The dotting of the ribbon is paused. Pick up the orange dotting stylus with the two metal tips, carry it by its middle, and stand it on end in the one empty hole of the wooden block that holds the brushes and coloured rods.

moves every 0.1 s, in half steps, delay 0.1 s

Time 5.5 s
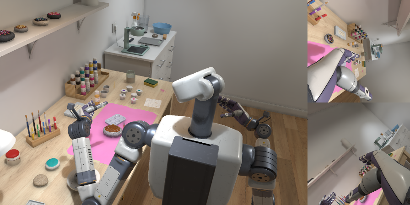C531 R597674546401489501504473596096t515488623i521606624m504606625r487607622l472604602e637739459 L449680545561482577566458438096t515512623i521394624m504394625r487393622l472396602e463734437

hold
Rm500498500
Ri498500500m500481499r500489501l500498501
Ri496500500m500456485r500458494l502476507
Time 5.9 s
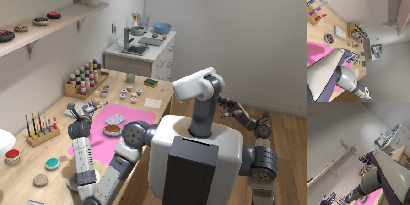C531 R597674546401489501504473596096t515488623i521606624m504604625r487606622l472604602e637739459 L449680545561482577566458438096t515512623i521394624m504394625r487393622l472396602e463734437

Ri495500500m502446462r502437467l506446496
Rm502461457r503451448l507440468
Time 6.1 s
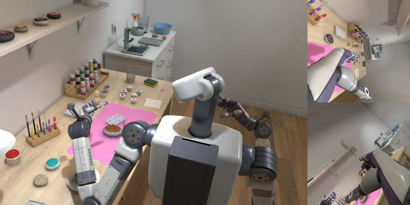C531 R597674546401489501504473596091t515488623i519605624m504582622r487588622l472597606e637739459 L449680545561483577566458438096t515512623i521394624m504394625r487393622l472396602e463734437

Ri498500500m502484470l505463455
Rl501490466
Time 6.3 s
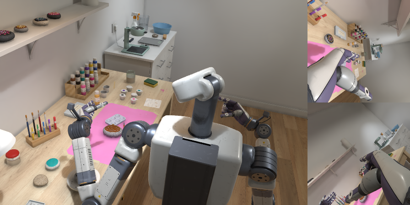C531 R597674546401489501504473596072t515488623i516604624m506545585r490540580l478541585e637739459 L449680545561482577566458438096t515512623i521394624m504394625r487393622l472396602e463734437

Rm500499494l500500486
Rm500500496r500500498l500502495
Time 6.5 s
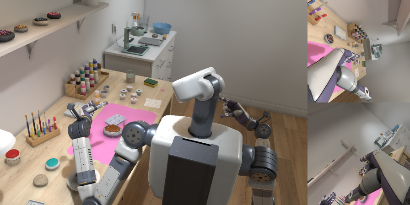C531 R597674546401489501504473596072t515488623i515605624m506544578r490539571l479538564e637739459 L449680545561483577566458438096t515512623i521394624m504394625r487393622l472396602e463734437

R500496500m500500497r500501496l500501497 L500496500
R500484500e500484500 L500484500e500484500
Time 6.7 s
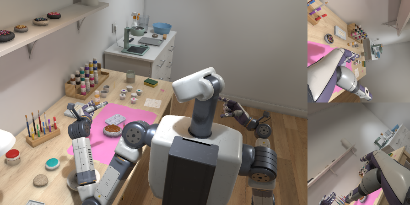C531 R597674546401489501504473596072t515488623i515606624m506544575r490540569l479539561e637739459 L449680545561482577566458438096t515512623i521394624m504394625r487393622l472396602e463734437

R500466500r500500498e500466500 L500466500e500466500
R500450500r500500499e501452501 L500450500e497452500
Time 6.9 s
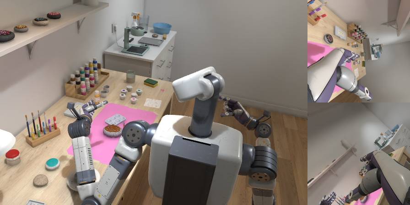C531 R597672546401489501504473596072t515488623i515606624m506544574r490540567l478539560e637739459 L449678545561482577566458438096t515512623i521394624m504394625r487393622l472396602e463734437

R500444500e504450504 L500444500e493450502
R500444500e504450504 L500444500e493450502
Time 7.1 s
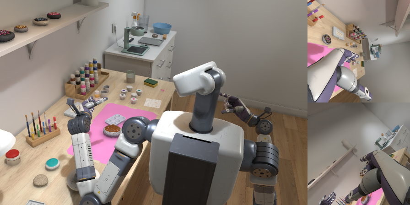C531 R597667546401489501504473596072t515488623i515606624m506544574r490540566l478539560e637734459 L449673545561482577566458438096t515512623i521394624m504394625r487393622l472396602e463729437

R500448500e501452501 L500448500e496452502
R500456500e499454499 L500456500e503454500
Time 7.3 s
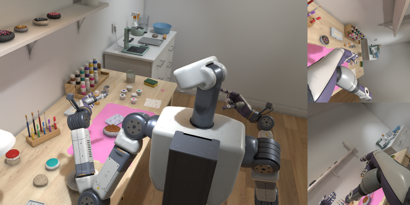C531 R597661546401489501504473596072t515488623i515606624m506544574r490540566l478539560e638729460 L449667545561483577566458438096t515512623i521394624m504394625r487393622l472396602e462724437

R500454500e499454499 L500454500e503454500
R500452500e500452500 L500454500e501452499
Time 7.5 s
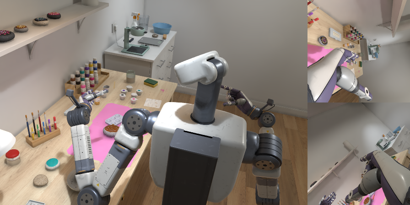C531 R597657546401489501504473596072t515488623i515606624m506544574r490540566l478539560e638725460 L449663545561483577566458438096t515512623i521394624m504394625r487393622l472396602e462720437

R500456500e499454499 L500458500e504454498
R500470500e494462492 L500470500e513460495
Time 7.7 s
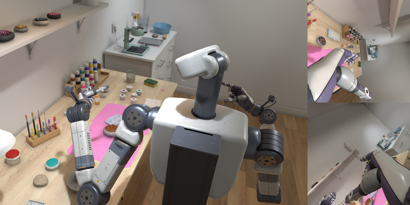C531 R597652546401489501504473596072t515488623i515606624m506544574r490540566l478539560e638720460 L449658545561483577566458438096t515512623i521394624m504394625r487393622l472396602e462715437

hold
hold
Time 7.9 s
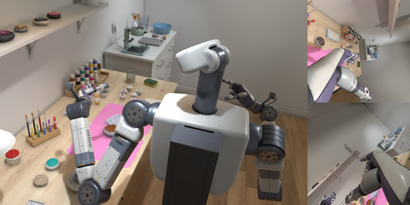C531 R597650546401489501504473596072t515488623i515606624m506544574r490540566l478539560e638716459 L449656545561483577566458438096t515512623i521394624m504394625r487393622l472396602e463711437

hold
hold
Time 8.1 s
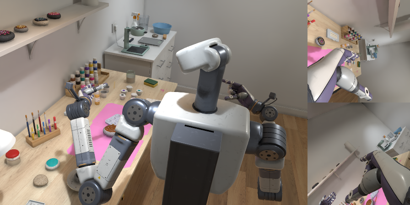C531 R597650546401489501504473596072t515488623i515606624m506544574r490540566l478539560e637715458 L449656545561482577566458438096t515512623i521394624m504394625r487393622l472396602e464710436

hold
hold
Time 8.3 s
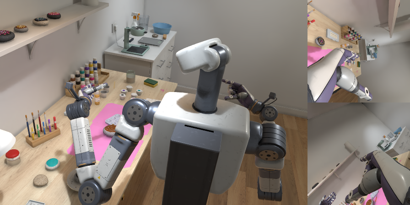C531 R597650546401489501504473596072t515488623i515606624m506544574r490540566l478539560e637715459 L449656545561482577566458438096t515512623i521394624m504394625r487393622l472396602e464710436

B503500503
B510500509
B519500518
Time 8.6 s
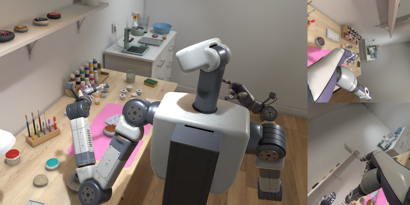C531 R596649546401489500503473596072t515488623i515606624m506544574r490540566l478539560e637715459 L449656545561482578567458438096t515512623i521394624m504394625r487393622l472396602e464710437

B529500526
B539499535
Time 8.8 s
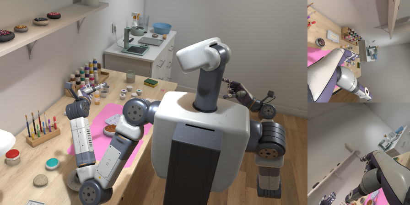C531 R595649550401489498501473596072t515488623i515606624m506544574r490540566l478539560e638715464 L447655545559482579568458440096t515512623i521394624m504394625r487393622l472396602e464710438

B547497541
B555496548
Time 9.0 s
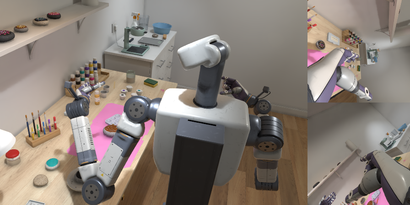C531 R592649559401489494497473596072t515488623i515606624m506544574r490540566l478539560e638715475 L444656548555482581571458443096t515512623i521394624m504394625r487393622l472396602e467710441

B561494554
B565491558
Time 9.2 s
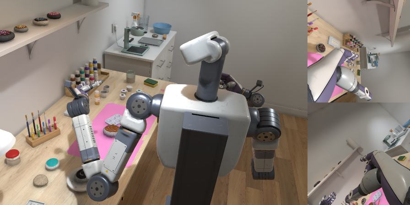C531 R587649572401489487491473596072t515488623i515606624m506544574r490540566l478539560e639715492 L441655551550482585574458448096t515512623i521394624m504394625r487393622l472396602e470710446

B569487562
B571484563
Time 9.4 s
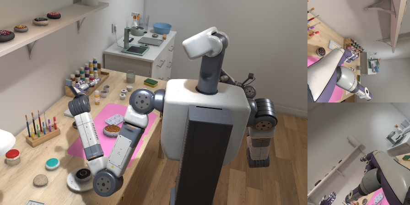C531 R581649588403489479483473595072t515488623i515606624m506544574r490540566l478539560e640715511 L437656554543483589578458454096t515512623i521394624m504394625r487393622l472396602e475710452

B571481564
B568478563
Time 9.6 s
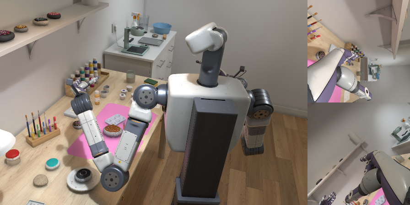C531 R574649604405489470474473593072t515488623i515606624m506544574r490540566l478539560e640715533 L434656557534483592582458462096t515512623i521394624m504394625r487393622l472396602e481710459

B565475561
B560474558
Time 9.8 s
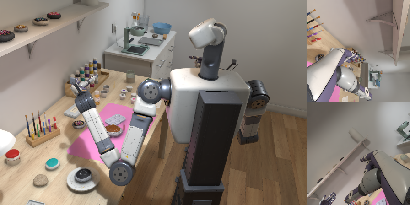C531 R567650619408489461466473590072t515488623i515606624m506544574r490540566l478539560e639715555 L432656560526483595585458469096t515512623i521394624m504394625r487393622l472396602e488710466

B555474553
B548475549
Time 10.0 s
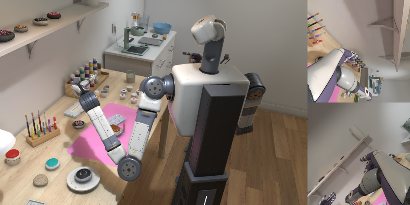C531 R561650632412489454458473587072t515488623i515606624m506544574r490540566l478539560e638715574 L431656562518483597588458477096t515512623i521394624m504394625r487393622l472396602e495710473

B541476543
B533479536
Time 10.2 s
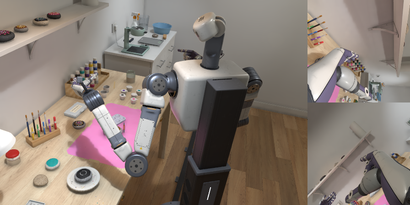C531 R556650643416489448452473583072t515488623i515606624m506544574r490540566l478539560e636715590 L431656563510483598589458483096t515512623i521394624m504394625r487393622l472396602e501710479

B526483528
B517488519
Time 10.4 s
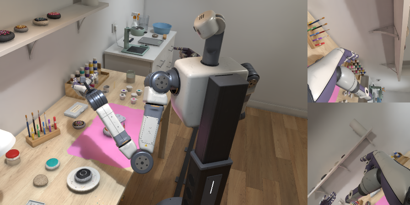C531 R552650650419489443447473581072t515488623i515606624m506544574r490540566l478539560e635715601 L431656564505483598590458488096t515512623i521394624m504394625r487393622l472396602e506710483

B509493510
B503498505
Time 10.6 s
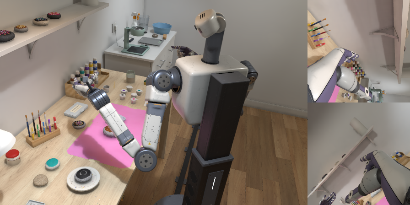C531 R549650654420489441445473579072t515488623i515606624m506544574r490540566l478539560e634715608 L432656564502483598590458491096t515512623i521394624m504394625r487393622l472396602e509710486

B500500506
B500500513
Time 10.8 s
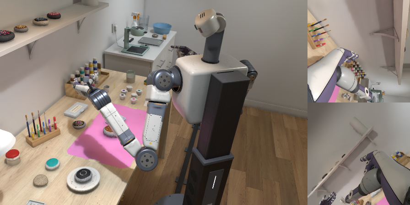C531 R549650654421489440444473579072t515488623i515606624m506544574r490540566l478539560e634715609 L432656564501483598590458491096t515512623i521394624m504394625r487393622l472396602e509710486

B501499521
B502498528
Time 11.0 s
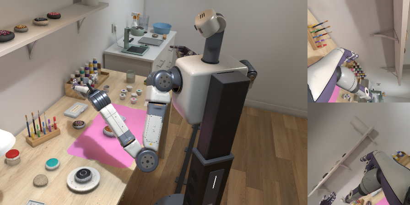C531 R547649653422489439443473578072t515488623i515606624m506544574r490540566l478539560e633715610 L431656561500482598590458493096t515512623i521394624m504394625r487393622l472396602e510710485

B503498535
B503498542
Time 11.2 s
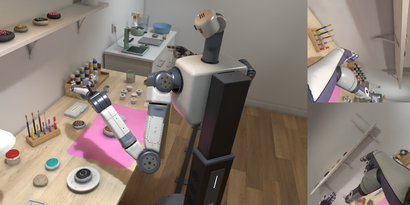C531 R542650653424489436440473576072t515488623i515606624m506544574r490540566l478539560e630715612 L431656556496483598591458496096t515512623i521394624m504394625r487393622l472396602e512710483

B503497549
B504496555
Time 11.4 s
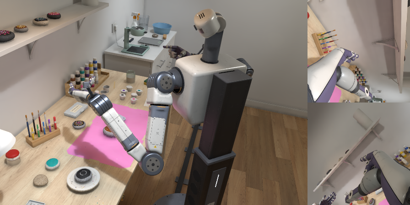C531 R536650651428489432436473572072t515488623i515606624m506544574r490540566l478539560e626715616 L430656548490483598591458501096t515512623i521394624m504394625r487393622l472396602e515710480

B504496559
B504495565
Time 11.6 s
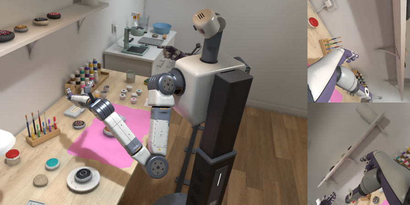C531 R530650649432489428432473568072t515488623i515606624m506544574r490540566l478539560e620715620 L430656540485483597590458507096t515512623i521394624m504394625r487393622l472396602e520710476

B504495570
B504494575
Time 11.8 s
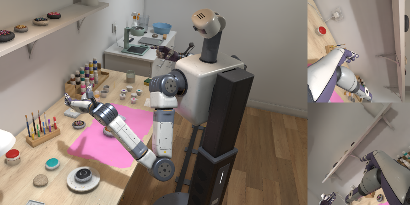C531 R521650646438489422426473562072t515488623i515606624m506544574r490540566l478539560e612715625 L430656529477483596590458514096t515512623i521394624m504394625r487393622l472396602e527710472

B504494578
B505493582
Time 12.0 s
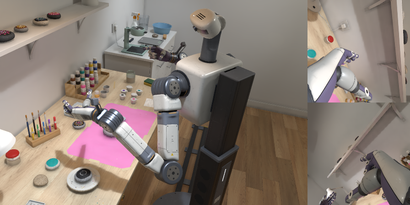C531 R508650639449489415419473552072t515488623i515606624m506544574r490540566l478539560e603715630 L434656511464483592587458526096t515512623i521394624m504394625r487393622l472396602e534710469

B504492585
B503491587
